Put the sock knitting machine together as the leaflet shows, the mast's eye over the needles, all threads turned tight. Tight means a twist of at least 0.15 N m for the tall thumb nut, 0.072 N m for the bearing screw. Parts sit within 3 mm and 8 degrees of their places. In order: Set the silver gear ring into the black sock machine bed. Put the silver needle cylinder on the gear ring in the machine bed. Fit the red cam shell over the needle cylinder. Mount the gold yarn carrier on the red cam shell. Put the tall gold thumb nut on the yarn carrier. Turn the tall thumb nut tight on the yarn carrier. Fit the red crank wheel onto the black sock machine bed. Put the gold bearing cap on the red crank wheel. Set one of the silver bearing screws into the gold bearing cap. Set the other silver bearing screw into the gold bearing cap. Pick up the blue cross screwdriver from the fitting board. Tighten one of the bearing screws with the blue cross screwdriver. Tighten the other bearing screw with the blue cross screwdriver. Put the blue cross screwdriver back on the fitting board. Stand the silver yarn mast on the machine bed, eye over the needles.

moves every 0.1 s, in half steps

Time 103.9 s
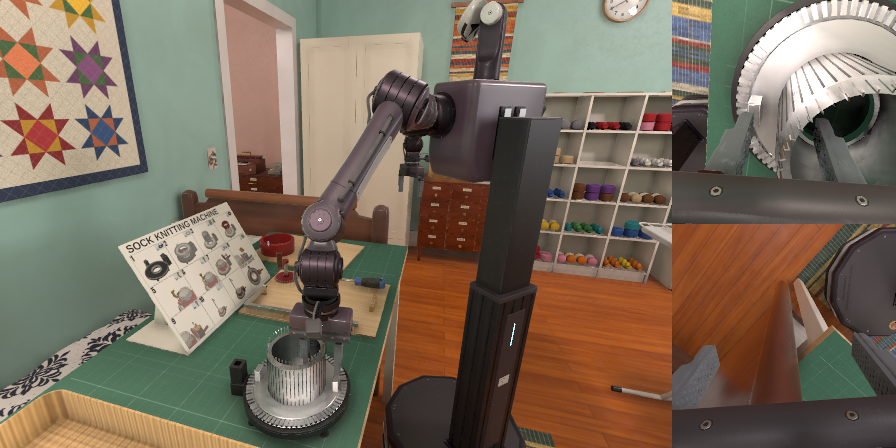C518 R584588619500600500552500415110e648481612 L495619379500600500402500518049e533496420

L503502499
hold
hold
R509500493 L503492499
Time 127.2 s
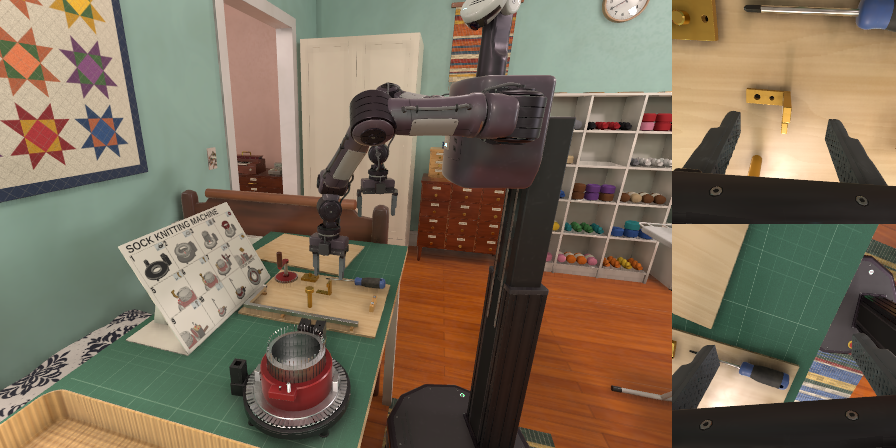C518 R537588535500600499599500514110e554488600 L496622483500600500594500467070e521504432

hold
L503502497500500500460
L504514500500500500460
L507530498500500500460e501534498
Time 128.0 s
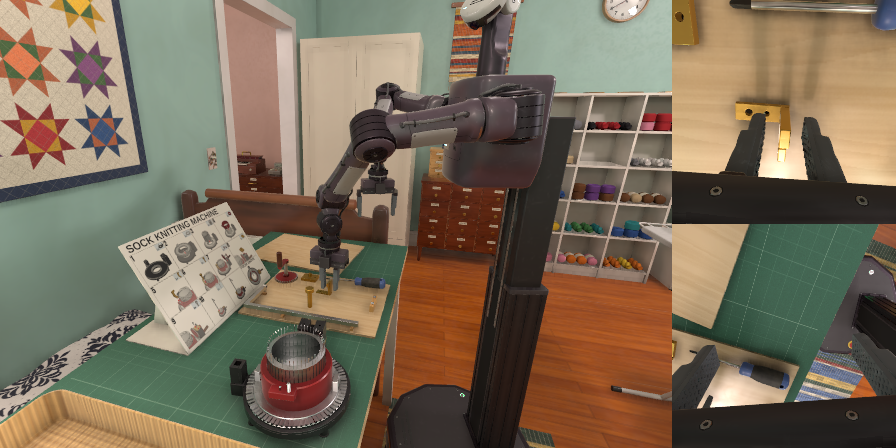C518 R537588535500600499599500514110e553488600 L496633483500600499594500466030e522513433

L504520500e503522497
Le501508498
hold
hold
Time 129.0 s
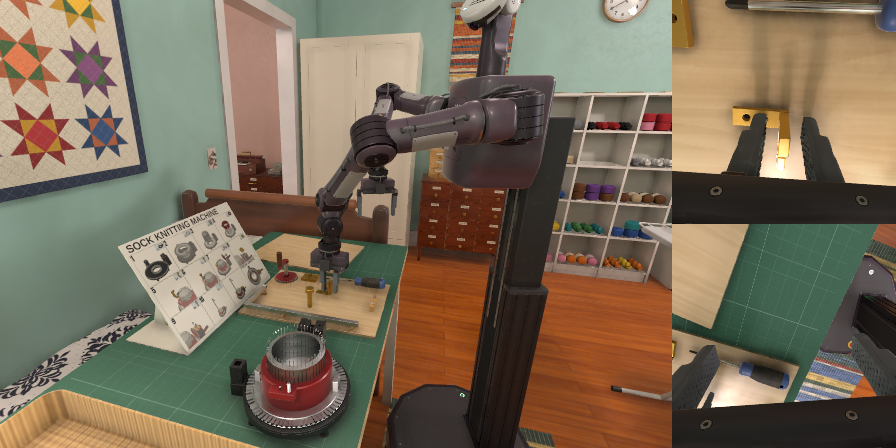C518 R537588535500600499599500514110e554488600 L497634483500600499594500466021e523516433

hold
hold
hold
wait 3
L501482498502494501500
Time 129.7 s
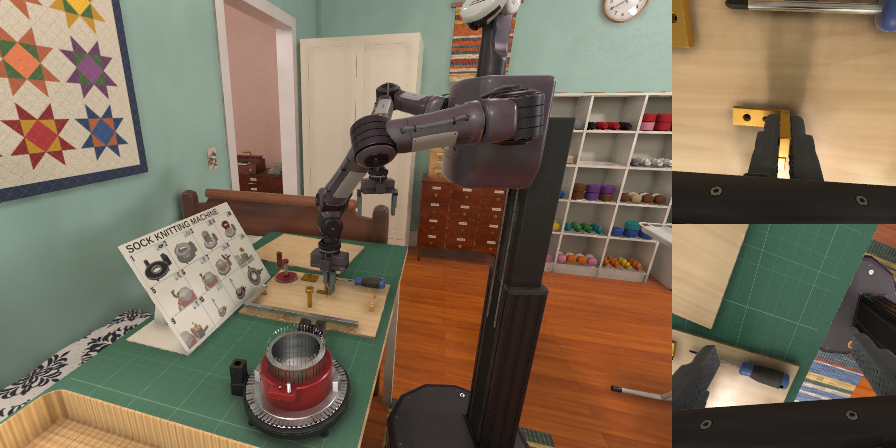C518 R537588535500600499599500514110e554488600 L497634483500600499594500466007e523516433

L501460496502486501500
L501436492500474500500
L501422486500462500500
L497428469500458500500
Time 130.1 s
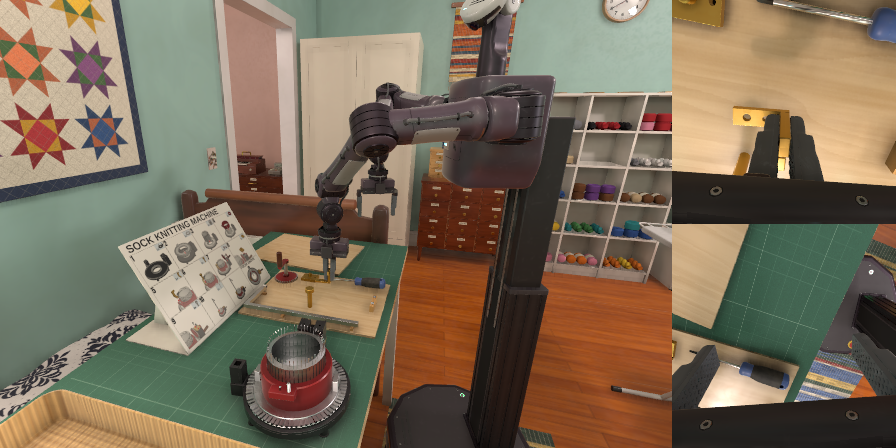C518 R537588535500600499599500514110e554488600 L496621481499600500599501485007e522509426

L493444452501456498500
L489456431501446498500
L485466412500438500500
L484476405500434500500
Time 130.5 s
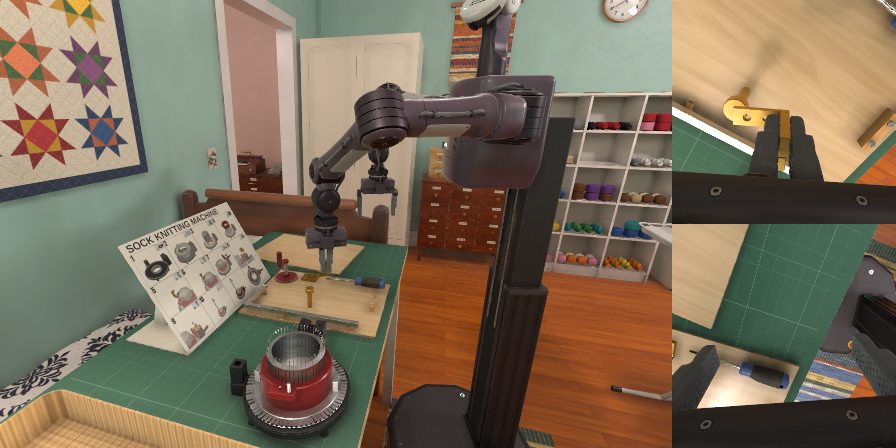C518 R537588536500600499599500514110e554488600 L494611470500600500598500520007e524504410

L484480405500432500500
L486482411500432500500
L485484412500432500500
L484484416500432500500e526490450
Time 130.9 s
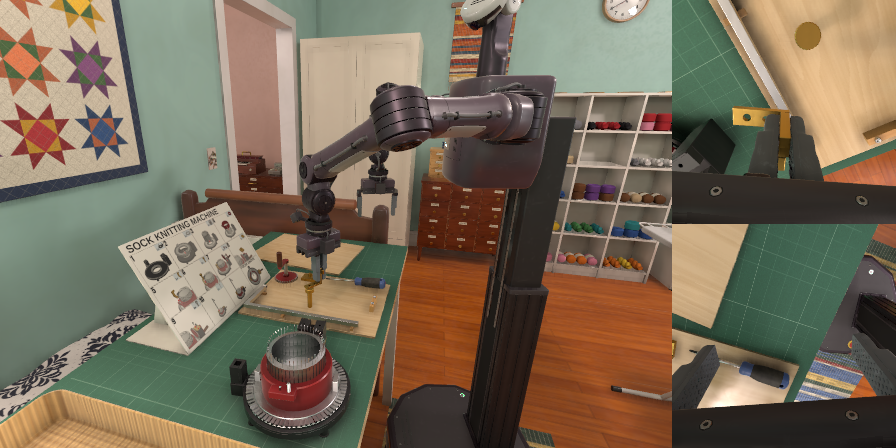C518 R537588535500600499599500514110e554488600 L490607449500600500575500567007e531504395

L486484417500432500500
L486484417500432500500
L486486415500430500500
L488484418500432500500
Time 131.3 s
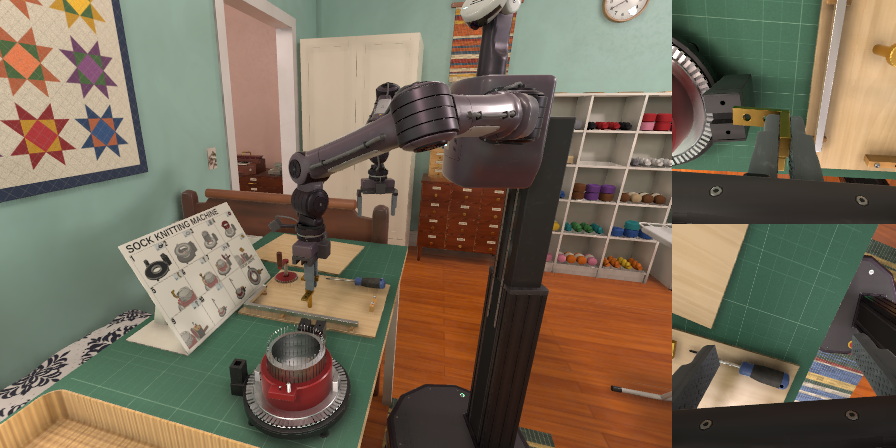C518 R537588535500600499599500514110e554488600 L486602428499600501523499597007e538503384

L488484418501432498500
L485484419500432500500
L486484417498432499500
L485482414498432499500
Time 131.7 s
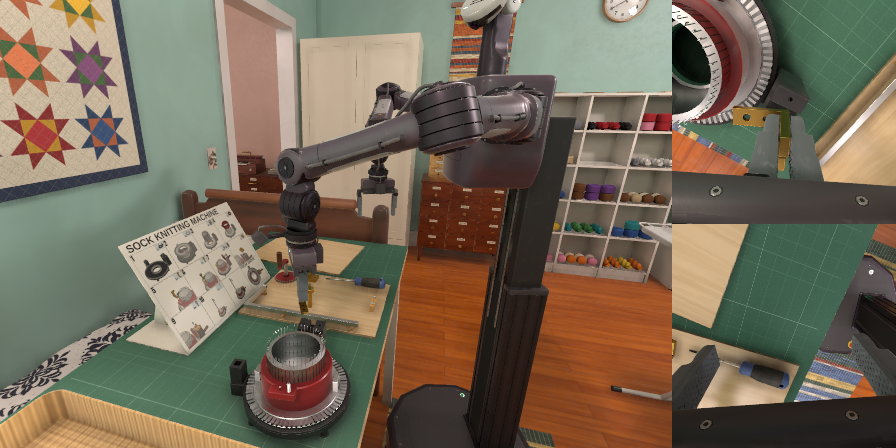C518 R537588535500600499599500514110e554488600 L482599409500600501471499596007e544504377

L485484412500432500500
L483482412500432500500
Re500498500 L484482405500432500500e503488499
Re500500500 L483480401500432500500e496480505
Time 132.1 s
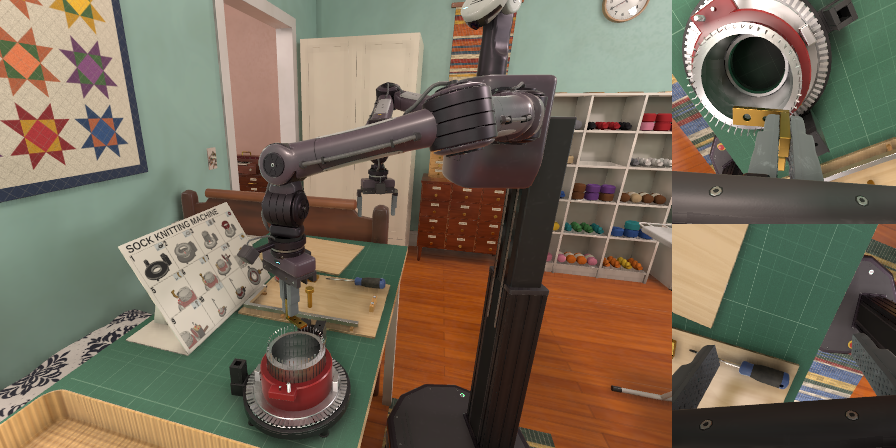C518 R537588535500600499599500514110e554488600 L478595389500600501426499568007e547503374

L482482398498432499500e487488510
L482490405498442499500
L485502419500454500500
L492520445500466500500
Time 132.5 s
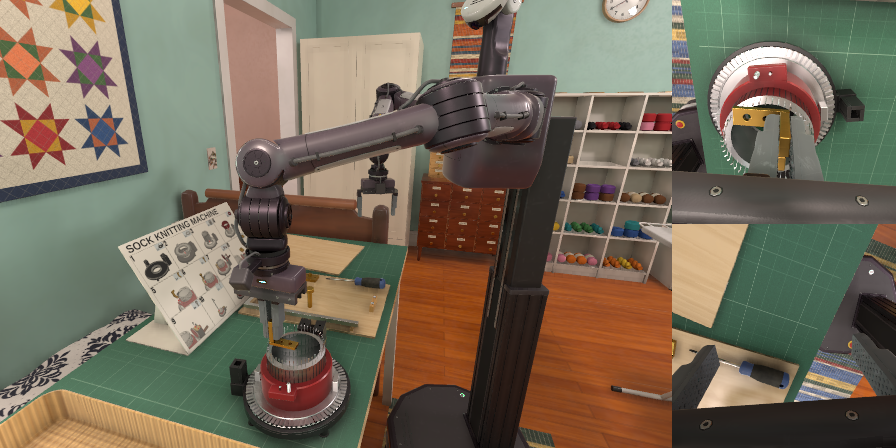C518 R537588535500600499599500514110e554488600 L474592369500600501405500532007e545503377

L497536471497476501500
L500548489497486501500
L502554501
L505548504
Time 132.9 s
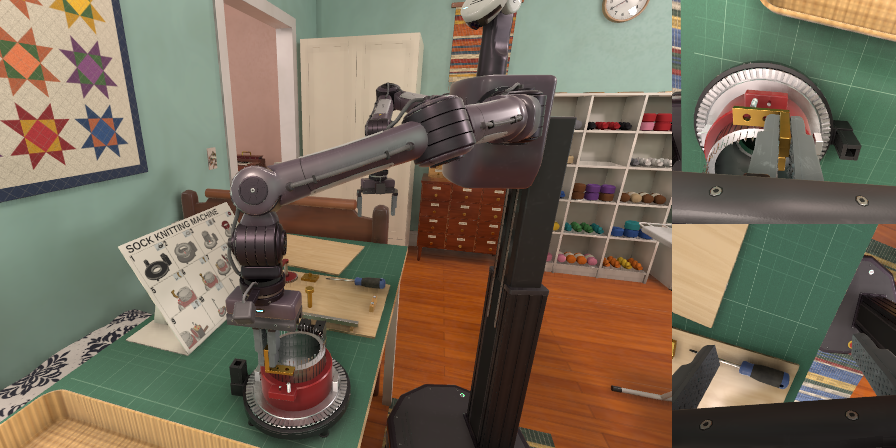C518 R537588535500600499599500514110e554488600 L473603363500600501401500516007e541509381

L505536504
L504518501
hold
hold
hold
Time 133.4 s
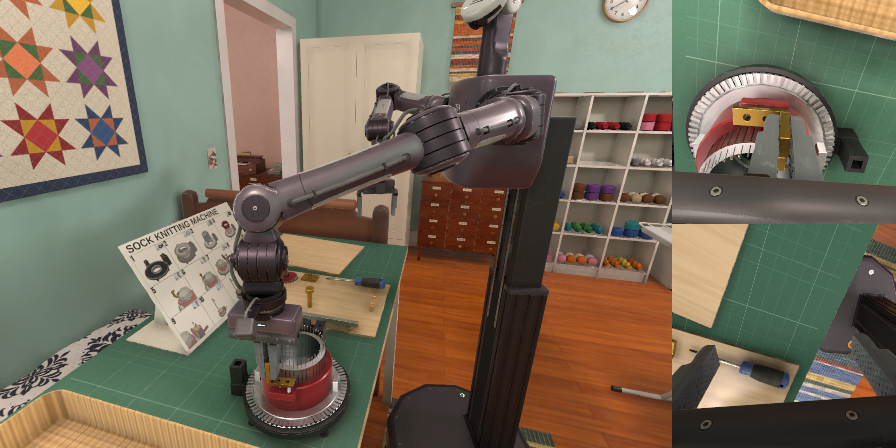C518 R537588535500600499599500514110e554488600 L473608363500600501401500517007e541512382

hold
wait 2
L506498507
hold
hold
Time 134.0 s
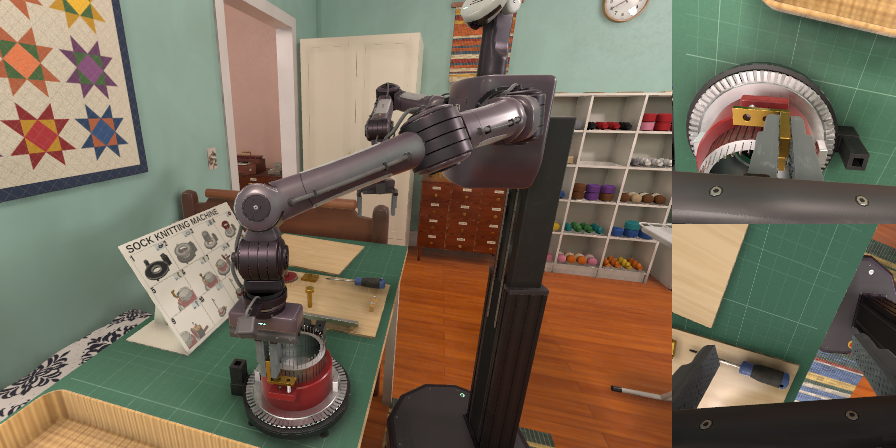C518 R537588535500600499599500514110e554488600 L473607364500600501401500517007e541511381

hold
L503500503
L502504505
L504508506498502499500
L504510506
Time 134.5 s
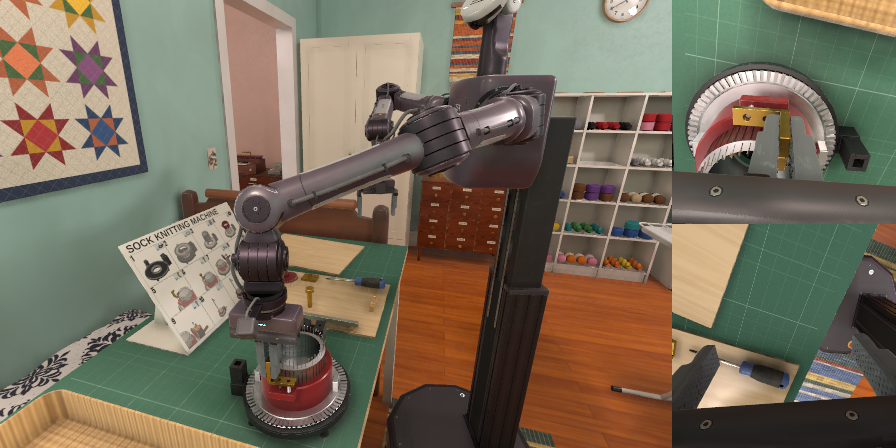C518 R537588535500600499599500514110e554488600 L473608364500600500402500517007e541512382

L503510503
L503508503
L503508503
L504510501
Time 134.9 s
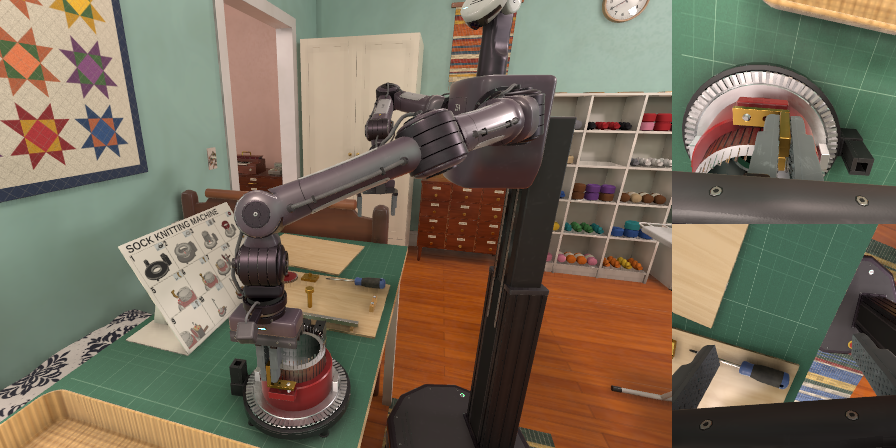C518 R537588535500600499599500514110e554488600 L473611364500600500402500518007e540513383

L506510502
L505510504
L503508503
hold
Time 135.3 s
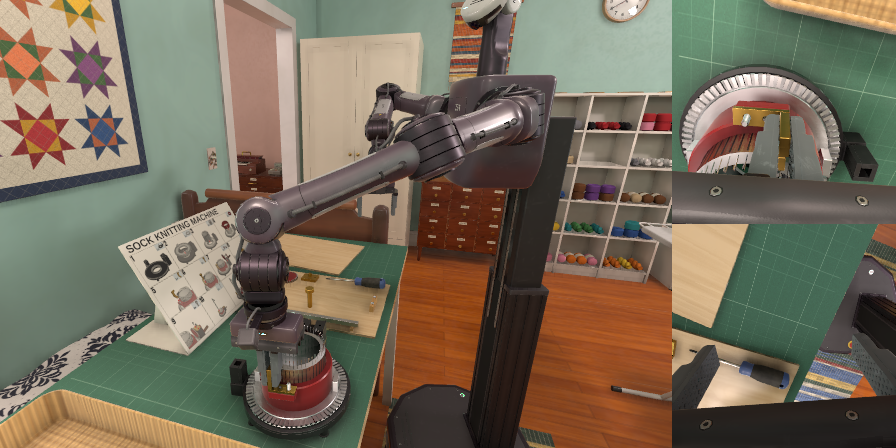C518 R537588535500600499599500514110e554488600 L473613364500600500402500518007e540515384

hold
L504502501500500500524
hold
hold
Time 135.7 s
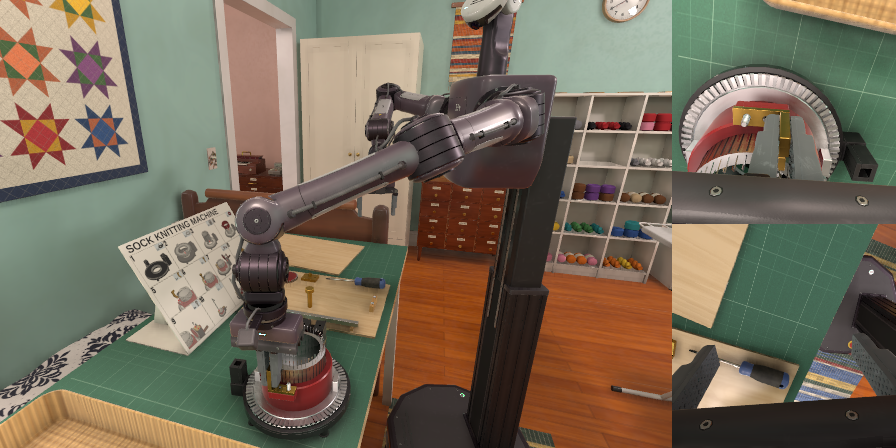C518 R537588535500600499599500514110e554488600 L473613364500600500402500518007e539515384

hold
hold
hold
hold
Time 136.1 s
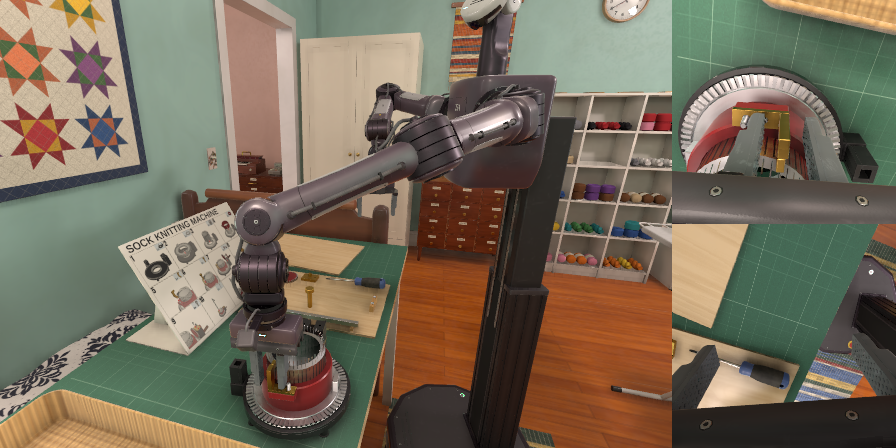C518 R537588535500600499599500514110e554488600 L473613364500600500402500518031e539515384

L505484504
L503466503
L503448503
L505438504
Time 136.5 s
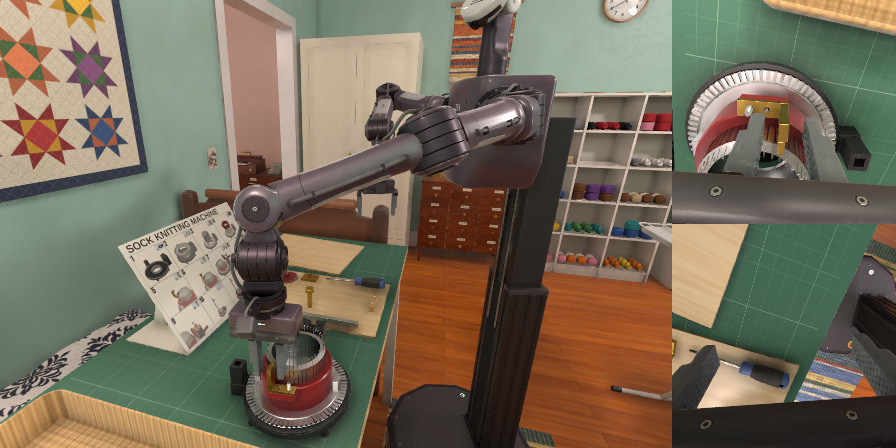C518 R537588535500600499599500514110e554488600 L473606364500600500402500518031e541511381

L505444519
L507462542
L511482571500502500500
L511494597e501484496
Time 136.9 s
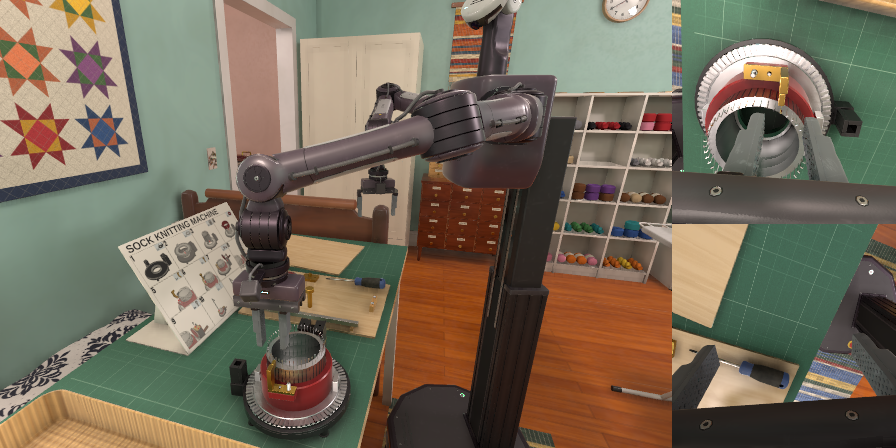C518 R537588535500600500599500514110e554488600 L474598373500600500402500518031e545506377

L512504610501502498500
L513510619501504498500
L513512619500504500500
L513512619500504500500
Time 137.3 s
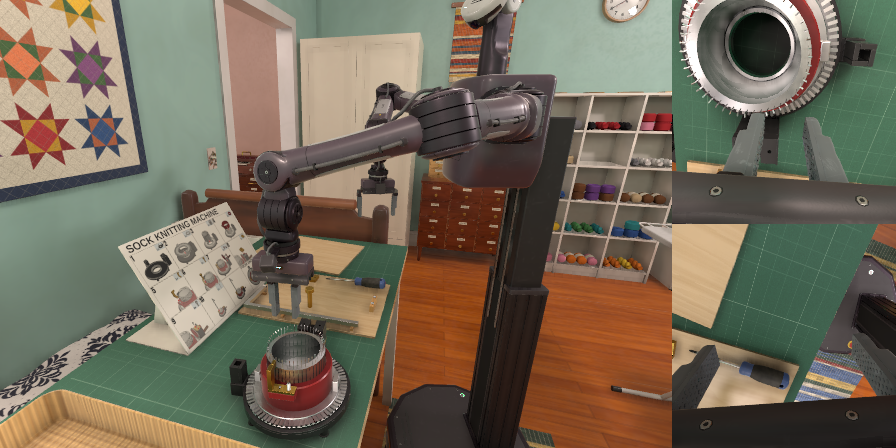C518 R537588535500600499599500514110e553488600 L476599398500600500402500521031e543506379

L514514617500504500500
L513514619500504500500
L513512619500504500500e464506548
L513512619502504501500e456490558
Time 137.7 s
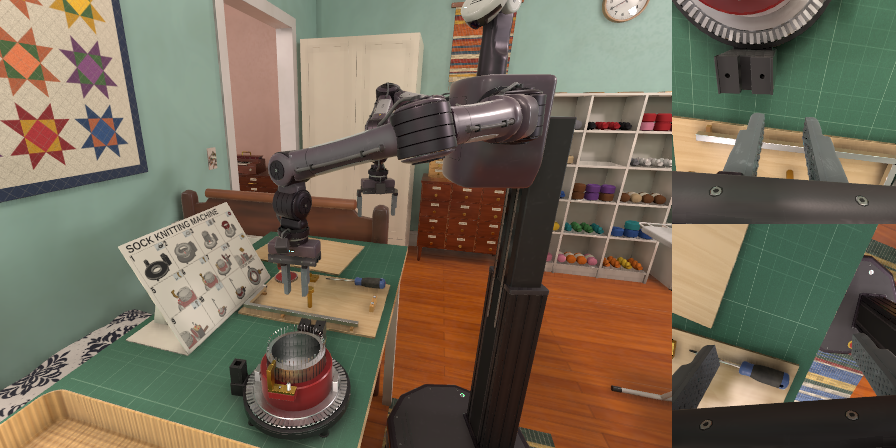C518 R537588535500600499599500514110e553488600 L479602425501600500403501524031e536508387

L512512617502504501500e458492563
L513514615500504500500e462504569
L513518613500504500500
L511522608
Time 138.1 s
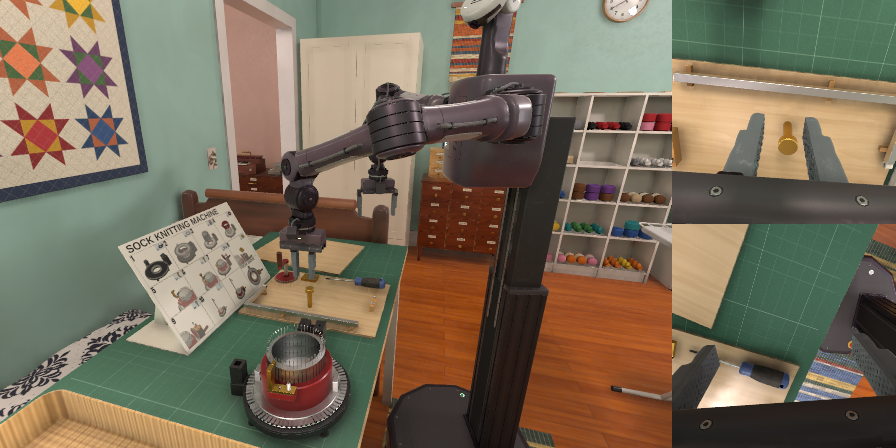C518 R537588535500600499599500514110e553488600 L481605451501600500404501527031e528509401

L511530586500502500500
L509536559
L505540530502502501500
L503538510
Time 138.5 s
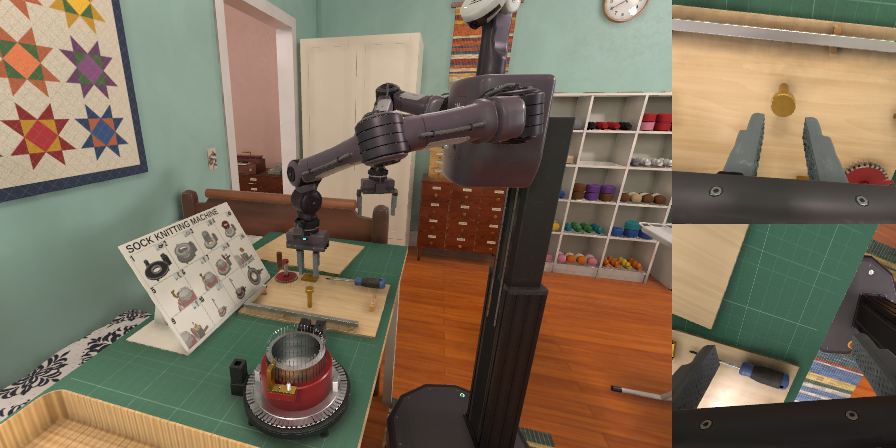C518 R537588536500600499599500514110e553488600 L482612465501600500404501528031e525514413

L503526499
hold
L501502498
hold
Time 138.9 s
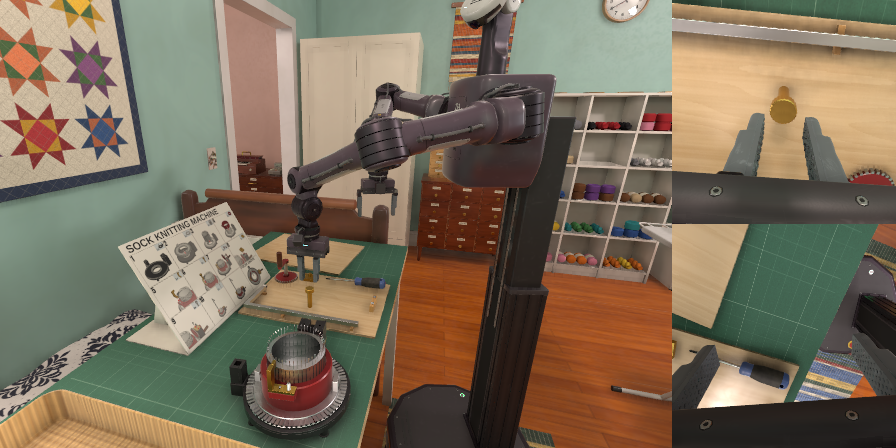C518 R537588535500600499599500514110e553488600 L482616465501600500404501528031e525516413

hold
L503500499
L503500499500500500506
L503510497499500502500
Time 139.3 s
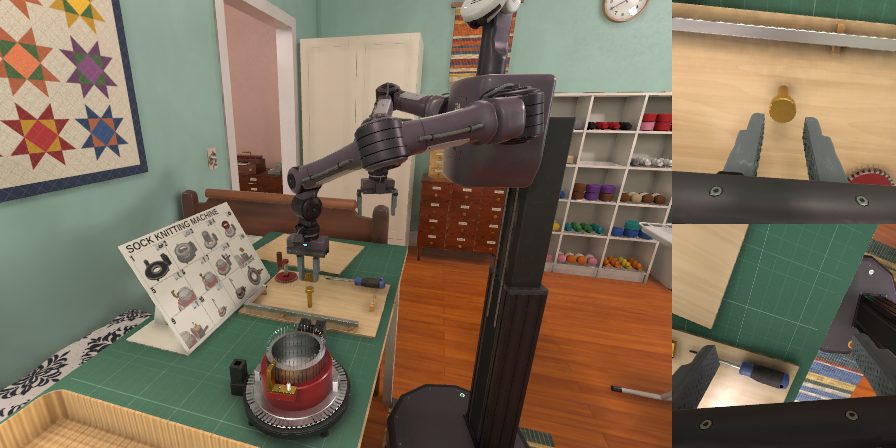C518 R537588535500600499599500514110e553488600 L482616465500600500404500528031e525516413

L503526497
L504536495
L501538496
L501532498
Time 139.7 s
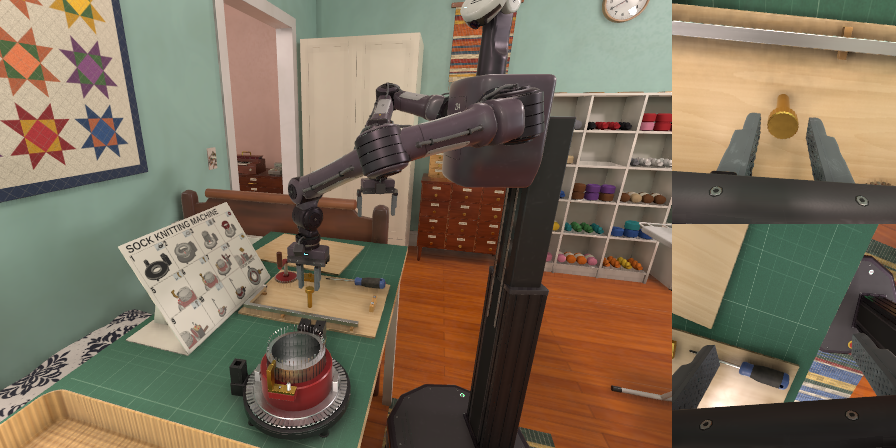C518 R537588535500600499599500514110e553488600 L482623465500600500404500528037e525520415

L503526499
L503518499
hold
hold
hold
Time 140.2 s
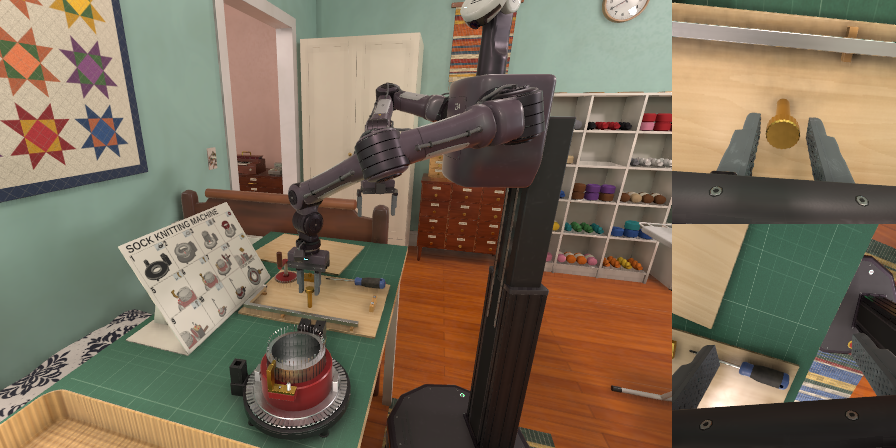C518 R537588535500600499599500514110e553488600 L482626465500600500404500528037e525522416

hold
hold
L502502494
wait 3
L503500499500500500462
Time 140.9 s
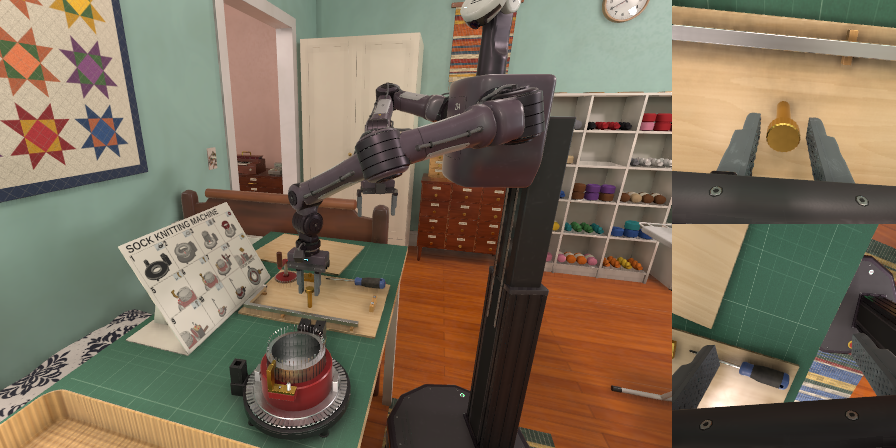C518 R537588535500600499599500514110e553488600 L482626464500600500404500528037e526522416

hold
hold
hold
hold
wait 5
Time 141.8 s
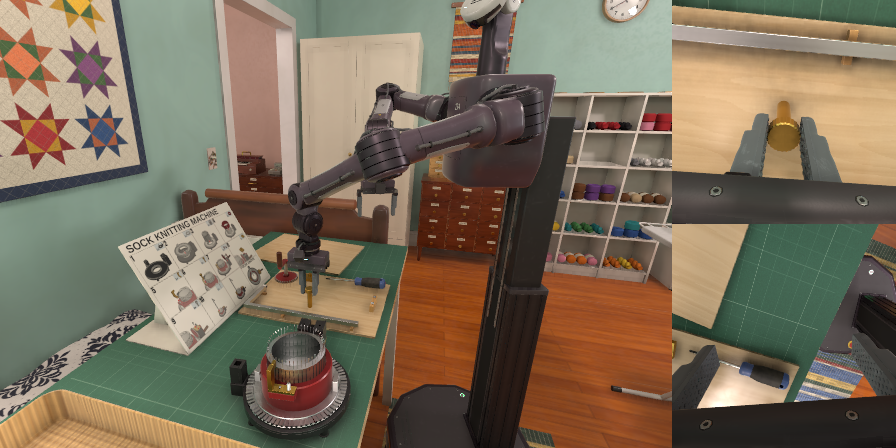C518 R537588535500600499599500514110e553488600 L482626464500600500404500528025e526522416

L501482498
L501458498500498500500
L501434496500484500500e497460481
L503420493500472500500e500456474
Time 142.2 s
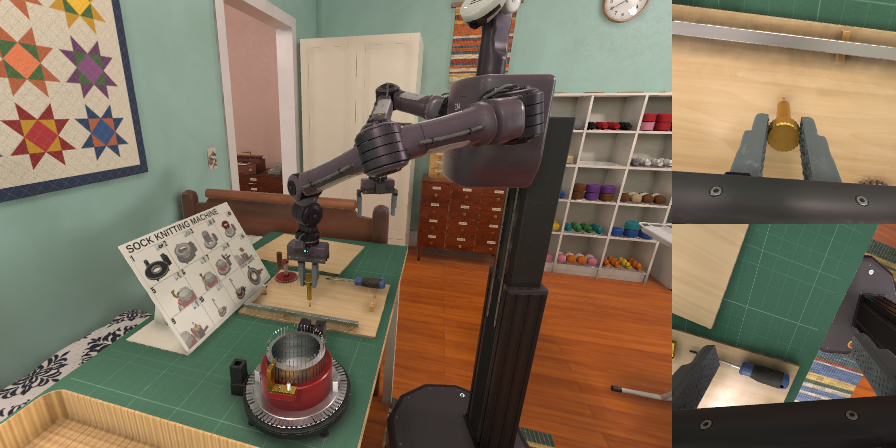C518 R537588535500600499599500514110e554488600 L482617464500600500403500523025e525517413

L503426482500466500500e504464469
L503442465500462500500
L501456438500454500500e511470455
L500464414500444500500e518458445
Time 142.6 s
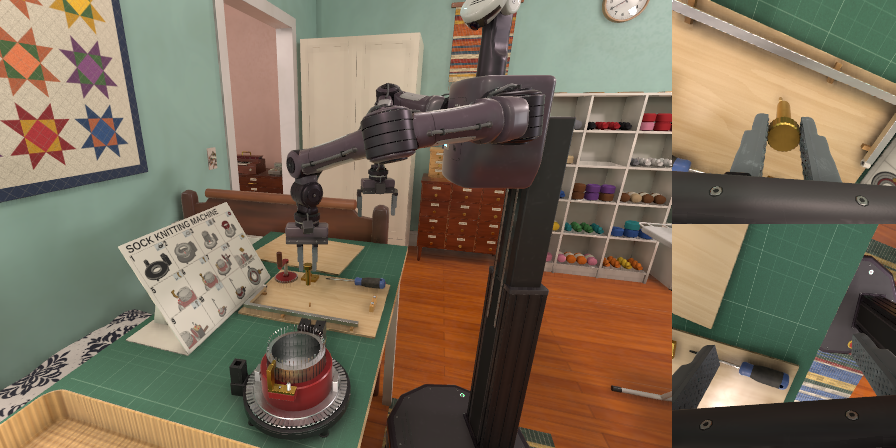C518 R537588535500600499599500514110e554488600 L482603456499600500400499493025e527510403

L500470403501436498500e525454443
L501474399501434498500e527458444
L502476404500432500500e531474448
L503478406500430500500e534486447
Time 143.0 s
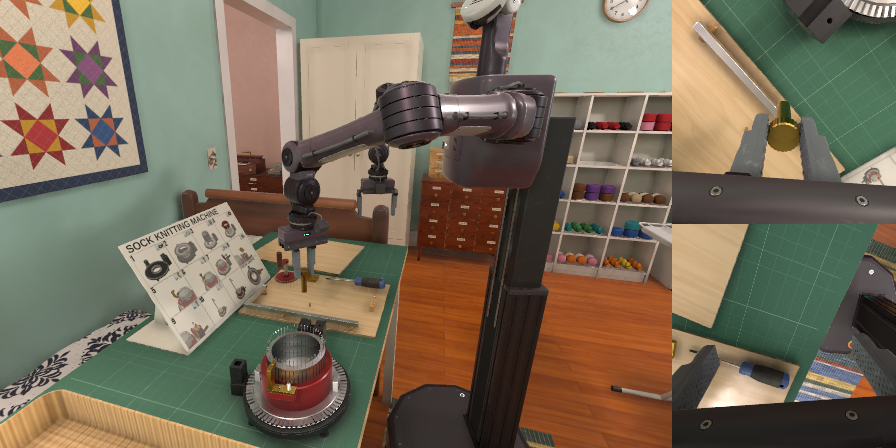C518 R537588535500600499599500514110e554488600 L481597434500600500417500445025e534502389

L502480408500432500500e532478457
L501480410500432500500e529478466
L501478412500432500500e530488467
L501480412500432500500e528484472
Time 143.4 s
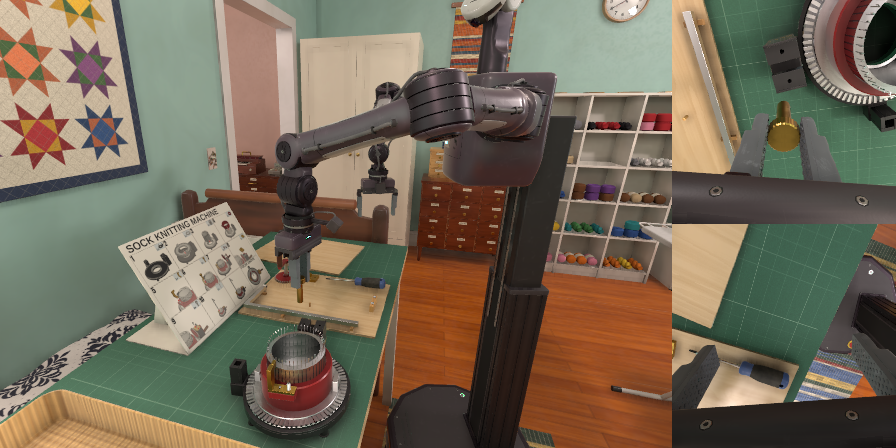C518 R537588535500600499599500514110e553488600 L481592414500600500456500410025e542499380

L501480410498432499500e527486474
L499476409498432499500e524494477
L503478406500432500500e523498479
L502478402500430500500e519486486
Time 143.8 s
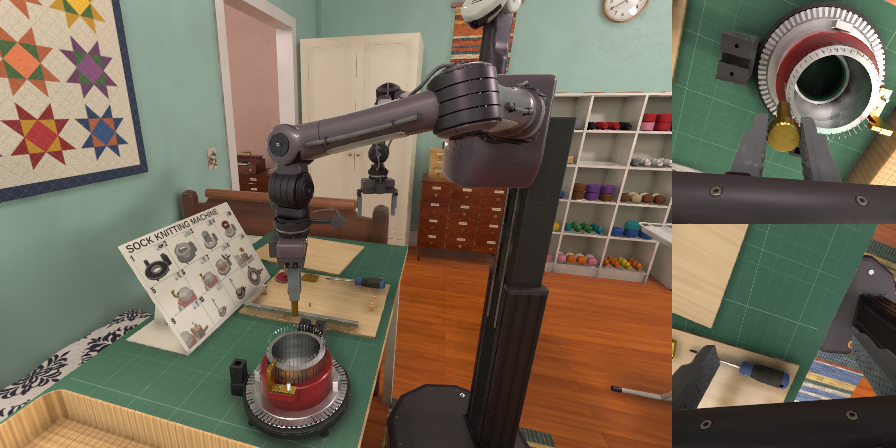C518 R537588535500600499599500514110e553488600 L481587393500600500508500400025e549497373

L500476397500432500500e514484491
L499476394499434502500e512494492
L501486401497444501500e506500496
L504498415498454499500e494504504
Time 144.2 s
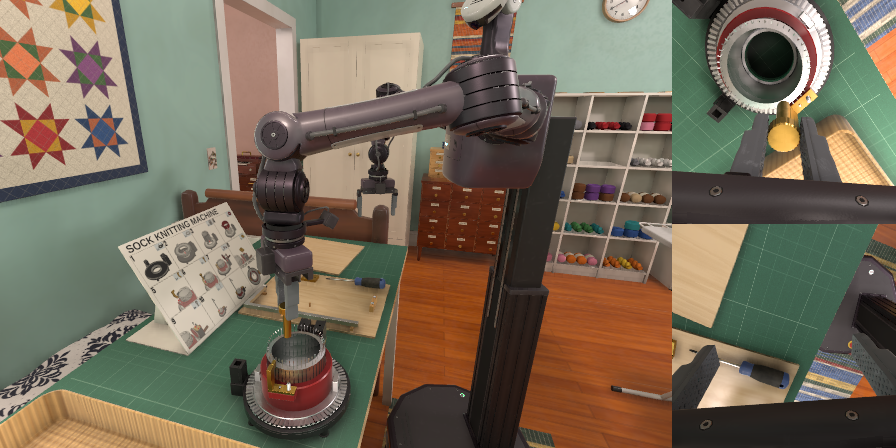C518 R537588535500600499599500514110e554488600 L481583370500600500555500416025e553496371

L502518445500466500500e488508508
L500536472499478502500
L501548492498490499500
L502554501
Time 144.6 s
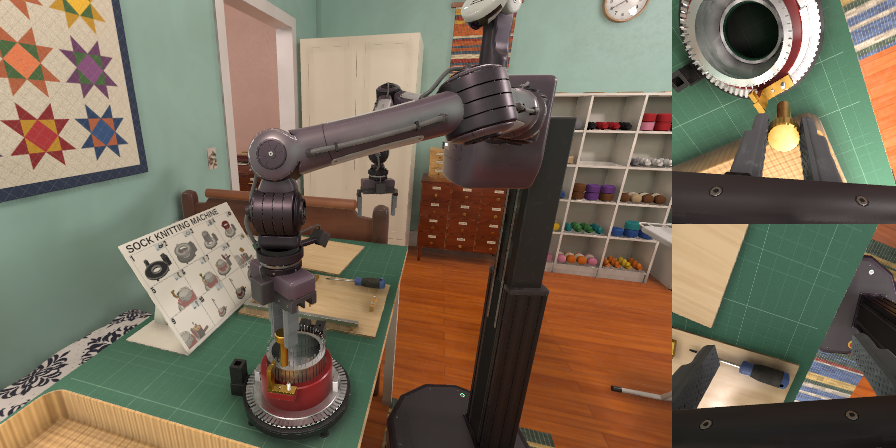C518 R537588535500600499599500514110e554488600 L481590361500600500569500428025e551499372

L501548503499500502500
L504534501
L506518502
hold
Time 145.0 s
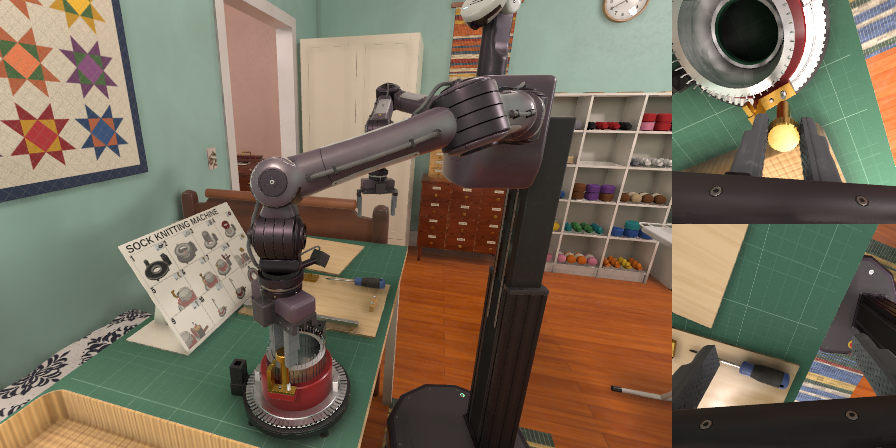C518 R537588535500600499599500514110e554488600 L480598361500600500570500428025e550503372

hold
hold
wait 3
L503498503
hold
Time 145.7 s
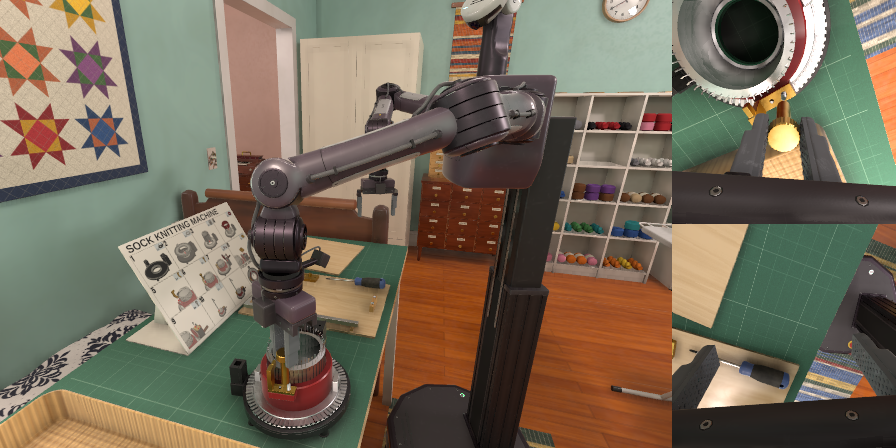C518 R537588535500600499599500514110e554488600 L480598362500600500569500428025e550503372

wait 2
L505500504
L508502507
L509504510
L508504507
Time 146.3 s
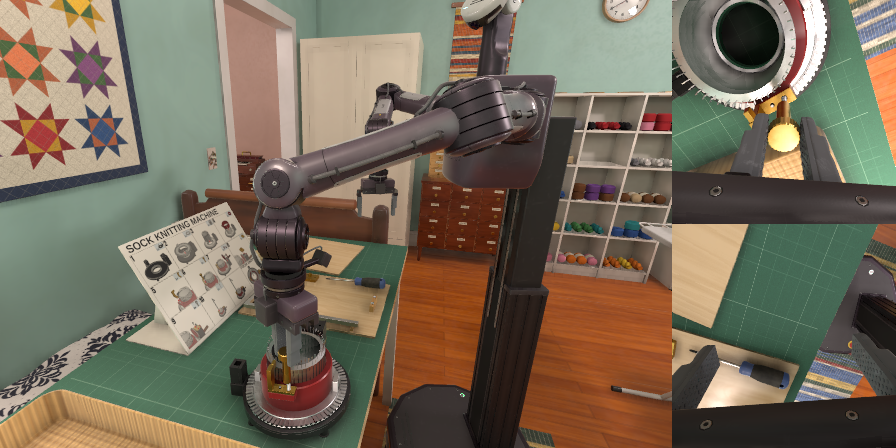C518 R537588535500600499599500514110e554488600 L481599363500600500569500428025e551503372

L507506505
L505508504
L503508503
L503508503
